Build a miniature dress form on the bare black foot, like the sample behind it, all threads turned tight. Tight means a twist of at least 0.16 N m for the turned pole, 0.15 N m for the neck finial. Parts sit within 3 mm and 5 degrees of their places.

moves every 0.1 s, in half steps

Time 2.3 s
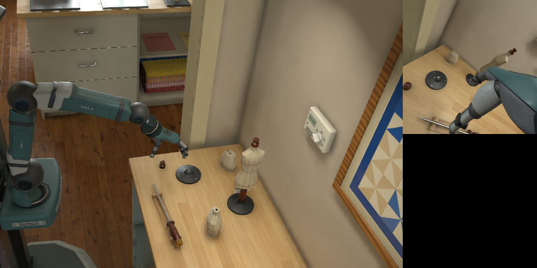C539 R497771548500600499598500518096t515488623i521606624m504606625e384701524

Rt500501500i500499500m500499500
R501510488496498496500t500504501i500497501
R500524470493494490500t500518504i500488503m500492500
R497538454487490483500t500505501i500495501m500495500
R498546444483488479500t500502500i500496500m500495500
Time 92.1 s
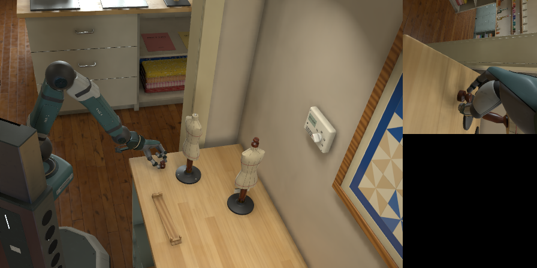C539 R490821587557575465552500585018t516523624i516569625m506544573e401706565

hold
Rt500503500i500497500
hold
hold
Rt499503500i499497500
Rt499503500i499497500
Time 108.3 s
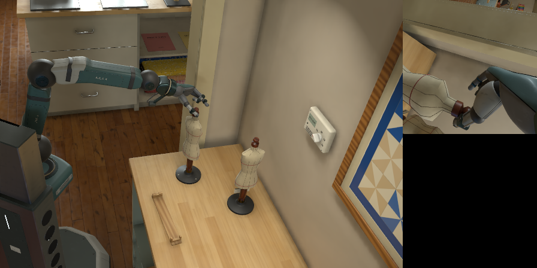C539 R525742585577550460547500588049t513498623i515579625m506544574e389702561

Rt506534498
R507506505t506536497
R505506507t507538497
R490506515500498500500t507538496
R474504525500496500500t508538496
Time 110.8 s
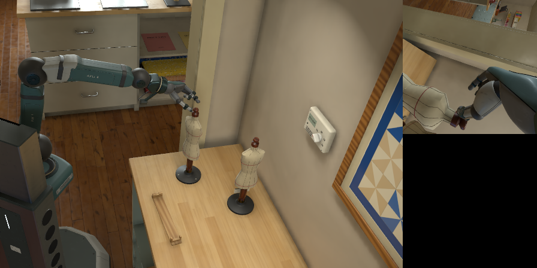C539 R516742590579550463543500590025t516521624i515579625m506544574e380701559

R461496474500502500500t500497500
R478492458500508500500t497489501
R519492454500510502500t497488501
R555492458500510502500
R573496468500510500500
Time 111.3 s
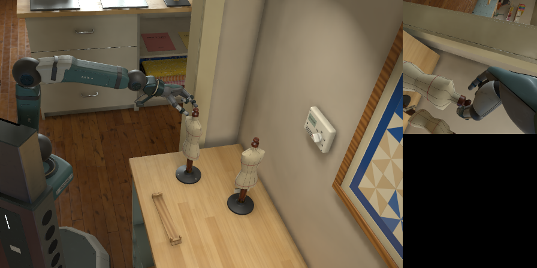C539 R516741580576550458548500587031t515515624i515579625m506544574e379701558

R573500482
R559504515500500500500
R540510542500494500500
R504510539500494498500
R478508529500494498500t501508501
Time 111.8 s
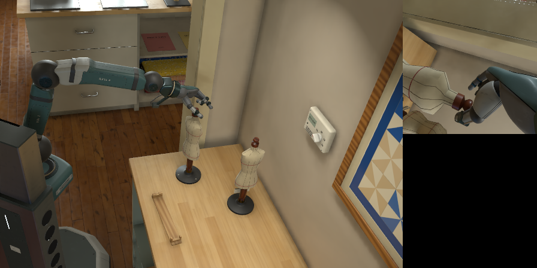C539 R528742583576550459548500588043t513504624i515579625m506544574e391702561

R466508527498494500500t503513501
R464506525498496500500t504517501
R467504520500496500500t506524500
R465502519500496500500t509529500
R460504510t510530499
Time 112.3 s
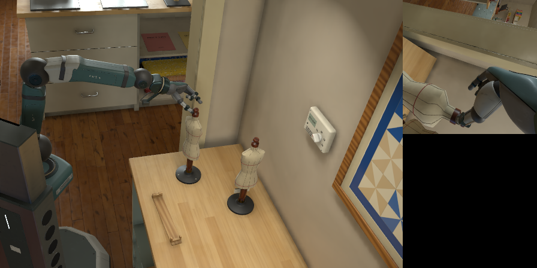C539 R518742590579549462543500590039t511508624i515579625m506544574e382701559

R458506496t509523498
R461496476500502500500t501499500
R478492458500508502500t497489501
R519492452500510502500t496488501
R555492458500510500500t498493501
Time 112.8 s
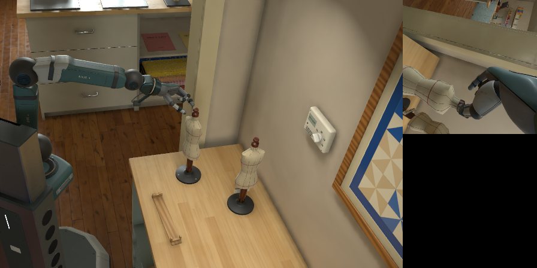C539 R513741583577550459547500588029t516518624i515579625m506544574e376700557

R573496468500510500500
R573500482t499498500
R559506515500500500500
R538510542500494498500
R506508539500492498500
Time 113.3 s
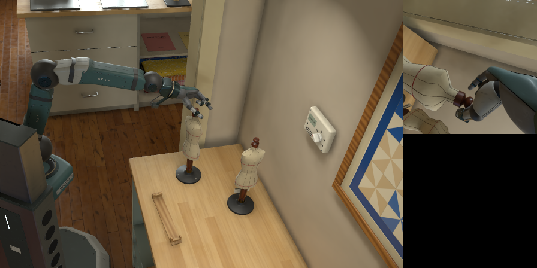C539 R529742582575550457549500587040t514506624i515579625m506544574e391703560

R480508529t501508501
R466508527500494500500t503513501
R462506525498494500500t505518501
R465502519498496500500t507525500
R461500517500496502500t511530500
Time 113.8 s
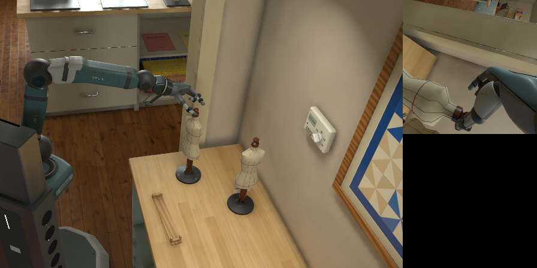C539 R521742589578549462544500590050t508497623i515579625m506544574e384701560

R458502508t512533499
R461504490
R464496470500504500500t500497500
R478492456500508500500t497489502
R519492452500510500500t496488501
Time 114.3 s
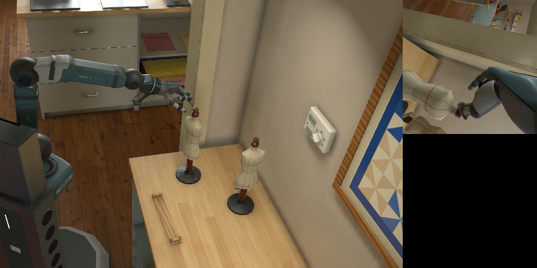C539 R511742585577550461545500589025t517521624i515579625m506544574e375700557

R555492456500512500500t498493501
R571496468500510500500
R571500482500506500500
R560504517500498500500
R542510545500494500500
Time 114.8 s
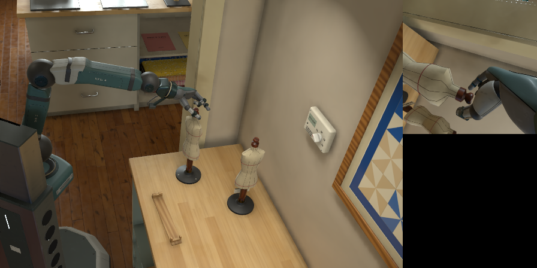C539 R528741580575551457550500587032t515514625i515579625m506544574e389702560

R506510541500492498500
R484510530t501511500
R485508522498496500500t503516500
R496506512t504520500
Rt506525500
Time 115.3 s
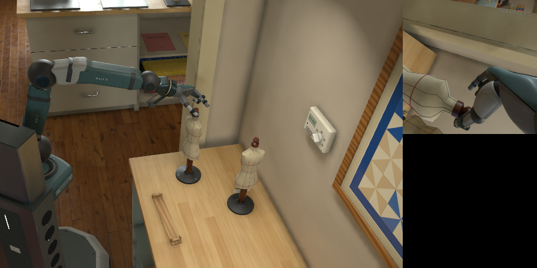C539 R526742585577550460546500589049t511498623i515579625m506544574e389702561

R506502503t507529500
Rt508532499
Rt508537498
Rt509540497
R504504501t509542497
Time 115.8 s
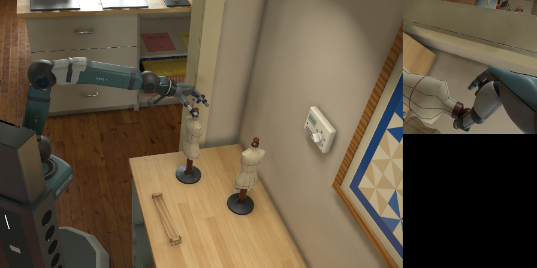C539 R525742586577550461545499589050t511496623i515579625m506544574e389702561

R487504504498502500500t510543497
R472504510498500500500t511545496
R466502513498498502500t513547496
R464500511t516550496
R466508497500500502500t514544494
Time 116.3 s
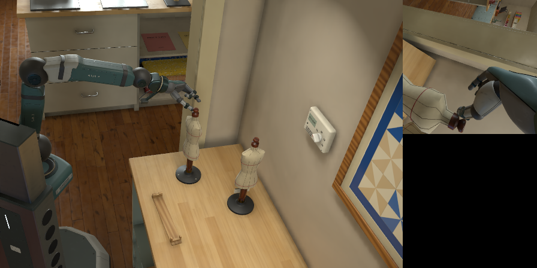C539 R517742592579549463542500591018t518529623i515579625m506544574e382701560

R463504476t501497500
R461492462500506500500t495478504
R478494456502508502500t494477504i500498500
R501498468505510507500
R513498482508510513500t498498500i500499500
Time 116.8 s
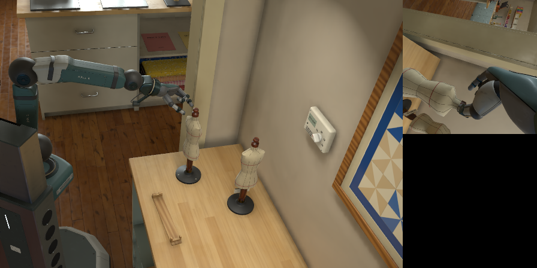C539 R511742584576552460547499588027t516518624i515578625m506544574e374700557

R522498487510512518500t499505500i500496500
R528498486513514520500t499504500i500495500
R530500486513516522500i500495500
R528498486513516520500t500502500
R524498487510514516500t501510499i501491499m500500498
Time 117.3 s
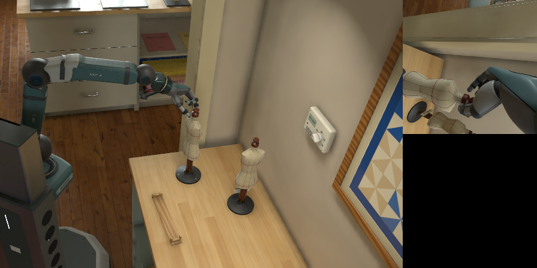C539 R517742580559570459558499581021t515522624i515573625m506544574e385701559

R516500490506510513500t500503500i500496500m499500500
R509500493t500510498i501488498m500500498
Rt499496501i499503501m500500501
Rt499495501
Rt500500501i500498499
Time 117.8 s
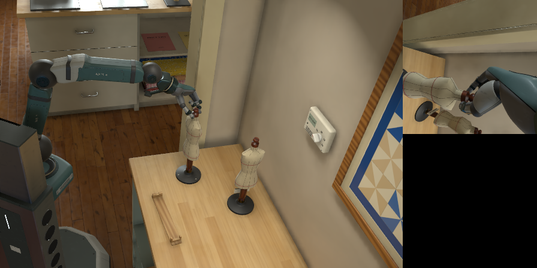C539 R519743578553574458561500579016t515525624i515569626m506544573e389702560

R500500500t501512498i502486497m500500498
Rt502521494i503479494m500500497
Rt500501500i500501501m500500501
Rt500508498i500494498m500500501
Rt501516495i502486495m500500498
Rt502521493i503480493
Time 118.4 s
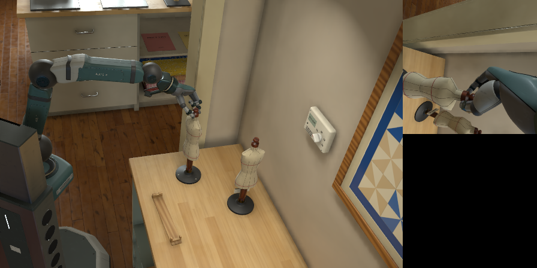C539 R519743578553574459561500579009t515529624i516564625m506544571e389702560

Rm500500497
Rt502521493m500500497
Rm500500497
Rm500500497
R500498500504502503500
R502498498510510512500m500500497
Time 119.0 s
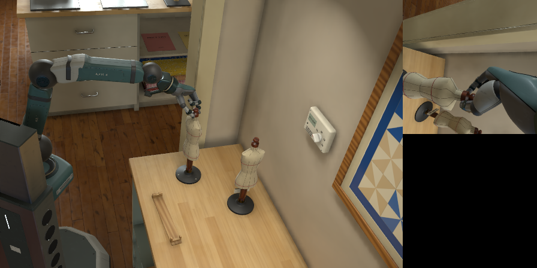C539 R519743578552575459562500579009t515529624i516564625m507544566e389702560

R504496499516518518500
R504496499519520521500
R503496496519522519500m500501498
R503496496519524519500
R505496497520526517500
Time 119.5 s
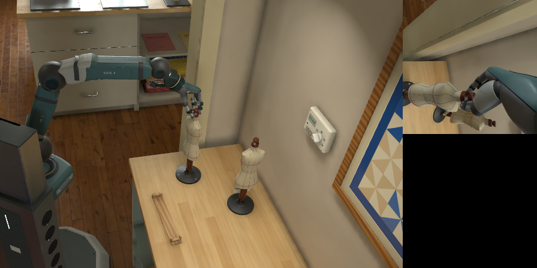C539 R520743578530589465576500565010t513529624i516564624m507545563e397704561

R502496498520526515500
R500494498520526515500t505521493
R502494498520526513500
R502496498519528511500t508521493
R500496498519528509500
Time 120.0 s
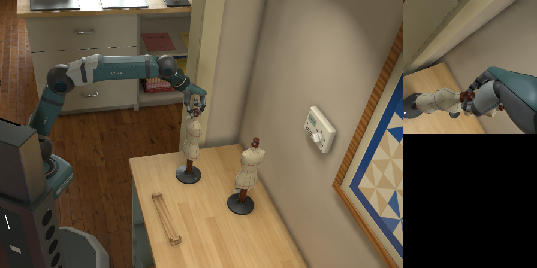C539 R520743578511597478590500544009t511530624i516562624m507545563e403706561

R500496498519528509500
R500494498521530507500
R500494498521530507500t512521493i502484494
R498496498520530505500
R498496498520530503500t515521493
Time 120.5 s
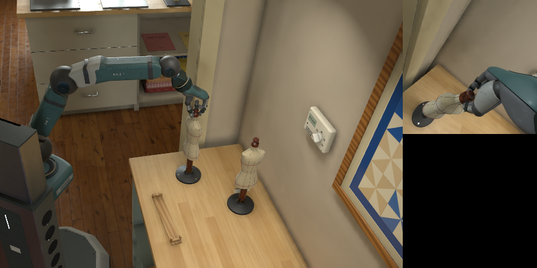C539 R520743578501600495598500519008t508530623i517562624m507545563e405707561

R498496498520530503500
R498500502500500500500t517521493
hold
Rt519521493
hold
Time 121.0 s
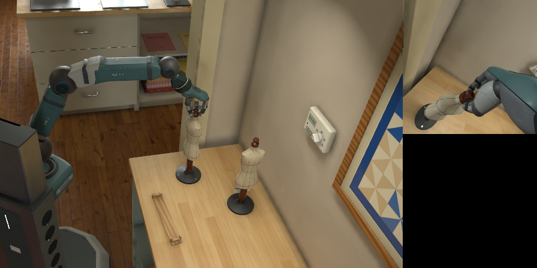C539 R520743578501600499599499514007t508531623i517562624m507545563e405707561

hold
hold
R499500504500500500500
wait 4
Rt511512497i500491497
Rt501501500i500499500
Rt500498500i500502500
Rt502497500i501504500
hold
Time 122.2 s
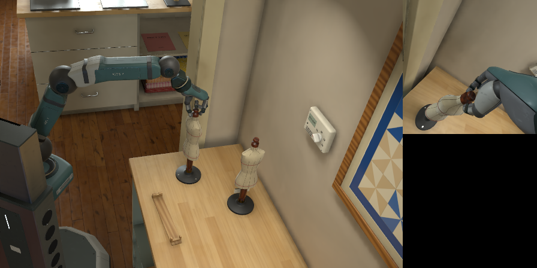C539 R520743578501600499599499514013t507527623i517565624m507545563e405707561

R500500498t502499500
R500498498496494499500t501498500i499500500
R498496500488482498500i500499500
R495498503482474497500t500499500
R497500506481472495500t503497501i500502501m500499505
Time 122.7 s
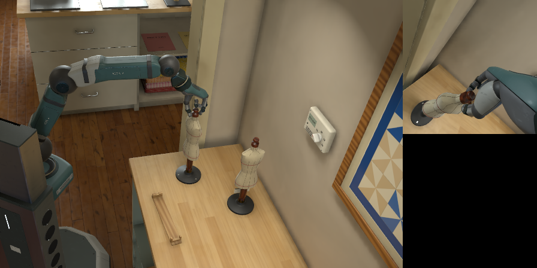C539 R520742578503599489596500527015t508525623i517566624m507545563e405707561

R497500506481472493500t504498501i499503501
R497500504481472493500m500499505
R497498506481472491500t503499500i499502500m500500505
R497500506481472489500t503500500i499502500m500500505
R495502503481474489500m500500504
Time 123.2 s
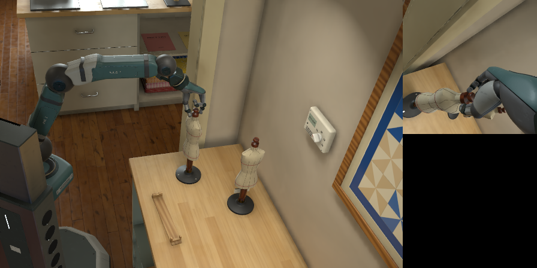C539 R519742579517595473586500552019t513523624i515570625m507543572e402706561

R496502501481474489500t502500500
R496500501482476487500m500500502
R495502503482476485500
R495502503480476483500
R496502501481478481500
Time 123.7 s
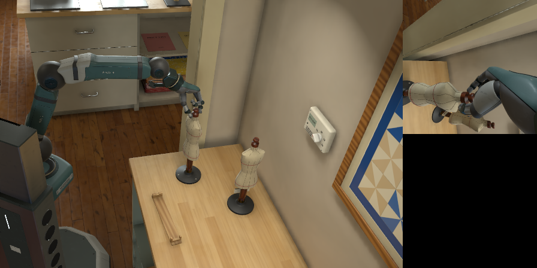C539 R519742579537585463571500570019t515523624i515570625m507543574e395704561

R496502501483480481500
R496502501483480479500
R498504500484484482500
hold
hold
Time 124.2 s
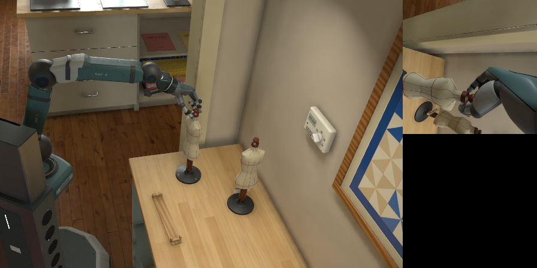C539 R519742579553574459562500579019t515523624i515570625m507543574e389702560

R500500500
Rt500504500i500496500
hold
Ri500495500
Rt500503500i500495500
Rt500503500i500495500
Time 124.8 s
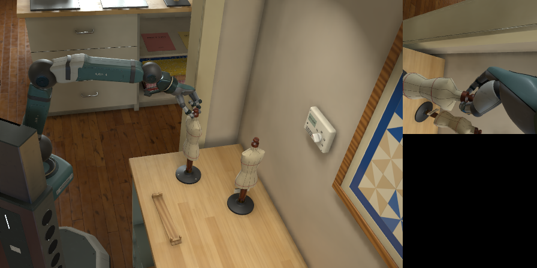C539 R519742579553574459562500579012t515527624i515566626m507543574e389702560

Rt500499500i500499500
Rt501507499i501492498m500500499
Rt501515496i502484495m500500497
Rt502521493i503479492
Rm500500497
Rt502521493i504478492m500500497
Rm500500497
Rm500500497
Ri503479492m500500497
hold
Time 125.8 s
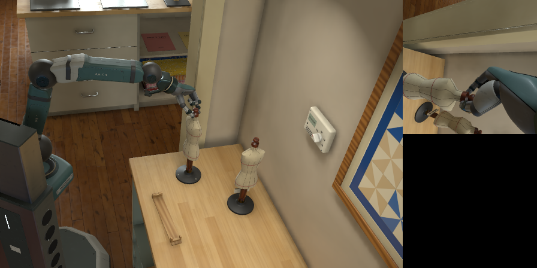C539 R519742579553574459562500579010t515528624i515563625m507544567e389702560

Rt502522493m500500497
hold
hold
Rm500501498
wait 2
R501498496503504505500
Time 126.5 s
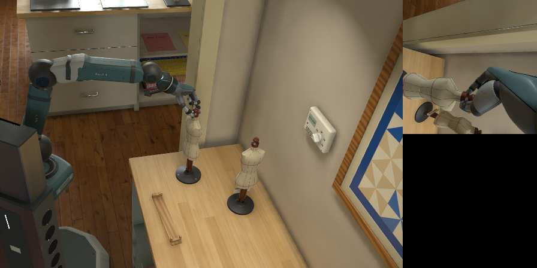C539 R519742579552575459562500578010t515529624i515563625m507545563e389702560

R503498496510512514500
R503496496517518519500
R503496496519522521500
R505496495519522521500
R505496495519524519500
